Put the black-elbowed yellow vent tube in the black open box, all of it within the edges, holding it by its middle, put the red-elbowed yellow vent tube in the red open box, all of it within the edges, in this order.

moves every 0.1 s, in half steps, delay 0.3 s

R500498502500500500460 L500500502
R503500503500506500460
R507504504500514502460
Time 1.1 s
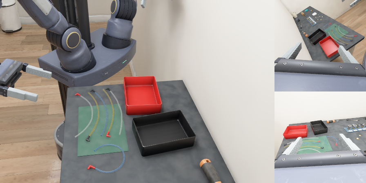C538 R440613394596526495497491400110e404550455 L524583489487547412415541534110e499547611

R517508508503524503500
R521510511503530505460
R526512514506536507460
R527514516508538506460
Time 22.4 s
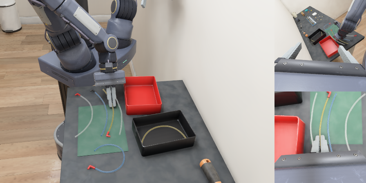C538 R485662429512587453403500476003e428552443 L524583489487547412415541534110e499546611

R462416497
R464398497
R479388499
R502386508501500498500
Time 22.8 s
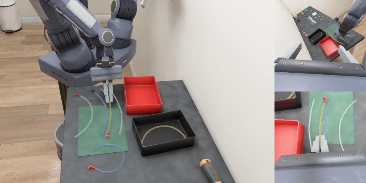C538 R480652428512587453403500476003e418545458 L524583488487547412415541534110e499546611

R520392522503498497500
R542412537506494492500
R566444558511488485500
R584476572513484478500
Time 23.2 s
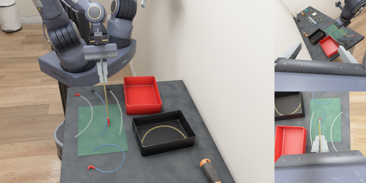C538 R480626430514587453403502475003e407541482 L524583489487547412415541534110e499546611

R592496578514482476500
R589504574514484476500
R579506567513484478500
R566506556510488483500
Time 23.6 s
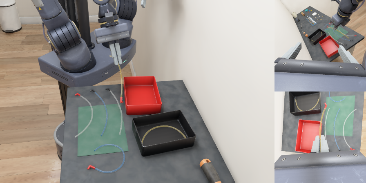C538 R495621442529588462407516467003e407542480 L524583489487547412415541534110e499546611

R548504544507490488500
R530502530506494490500
R512500514
R503500503
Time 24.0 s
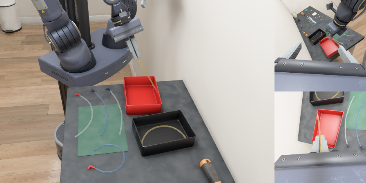C538 R510623455543586472413531461003e412542470 L524583489487547412415541534110e499546611

hold
hold
hold
hold
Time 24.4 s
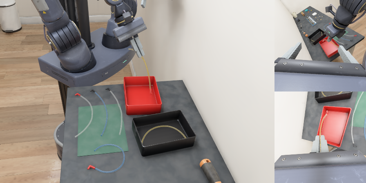C538 R511623456545585473414533460003e413542469 L524583489487547412415541534110e499546611

R498500499
R498502499
hold
hold
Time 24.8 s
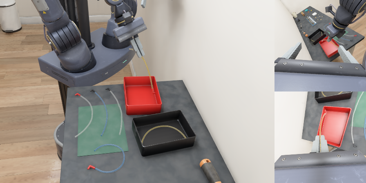C538 R511623456545585473414533460003e413542469 L524583489487547412415541534110e499546611

hold
R498518500
R500542498
R501568496500498500500
R504578491
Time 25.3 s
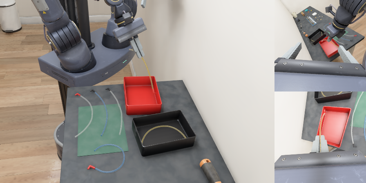C538 R511624455545585473414533460003e413542469 L524583489487547412415541534110e499546611

R514566472500502498500e549522432
R526544448497506497500
R534520432497508495500
R538504429497508495500
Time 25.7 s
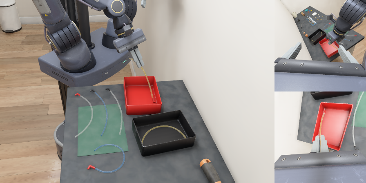C538 R512638452545585473414533460003e422545457 L524583489487547412415541534110e499546611

R532502432497512495500
R524510440495516495500
R509520463490524494500
R495524487486530495500
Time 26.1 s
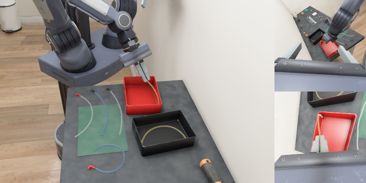C538 R520642438546583469413535465003e428549448 L524583489487547412415541534110e499546611

R484526500487534497500
R478524502488534501500
R474524502492532510500
R472524503495530520500
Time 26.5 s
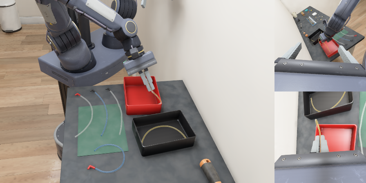C538 R520647433540579454409535480003e436552444 L524583489487547412415541534110e499546611

R469524502498530525500
R468524502500528525500
R467524506500528525500
R468522510500524525500
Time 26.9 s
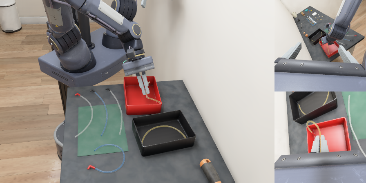C538 R515651433523580445404526497003e447555442 L524583489487547412415541534110e499546611

R469520518503510522500
R471520524506494517500
R477516524505488511500
R484512518504490509500
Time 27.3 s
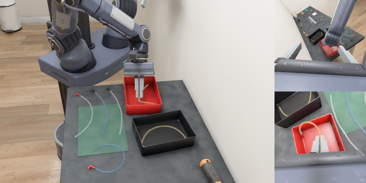C538 R509656435499582443401509515003e456559441 L524583489487547412415541534110e499546611

R493506512503494505500
hold
hold
hold
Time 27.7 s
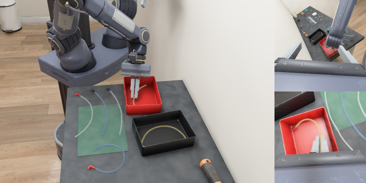C538 R505659439496584446400500508003e456559441 L524583489487547412415541534110e499546611

hold
R498498500500500500515
Re499504494
hold
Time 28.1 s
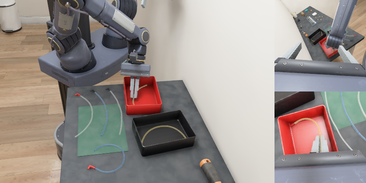C538 R505659439496584446400500508003e456559441 L524583489487547412415541534110e499546611

hold
hold
hold
R499486502
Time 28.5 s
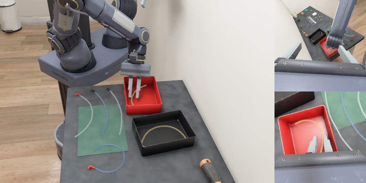C538 R505659439496584446400500508018e456560440 L524583489487547412415541534110e499546611

R499466504
R497438503
R491418498
R481414480
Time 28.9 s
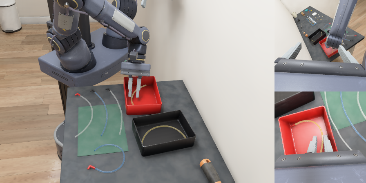C538 R505656439496584446400500508018e454558441 L524583489487547412415541534110e499546611

R466430455
R458444439
R460458438
R467466451
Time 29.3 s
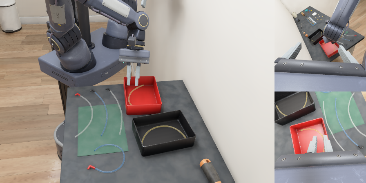C538 R501641435496584446400500508018e440550447 L524583489487546412415541534110e499546611

R474474463
R484484477
R491492490
hold
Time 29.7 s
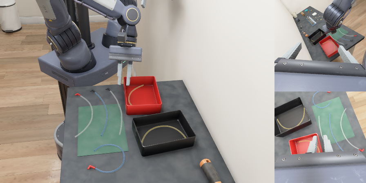C538 R494633425496584446400500508018e428547453 L524583489487547412415541534110e499546611

hold
hold
hold
hold
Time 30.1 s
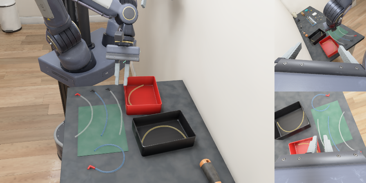C538 R493633423496584446400500508018e427546453 L524583489487547412415541534110e499546611

hold
hold
hold
hold
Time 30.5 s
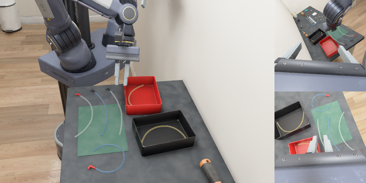C538 R493633423496584446400500508018e427546453 L524583489487547412415541534110e499546611

hold
hold
hold
hold
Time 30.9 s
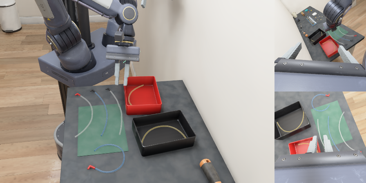C538 R493633423496584446400500508018e427546453 L524583489487547412415541534110e499546611

done
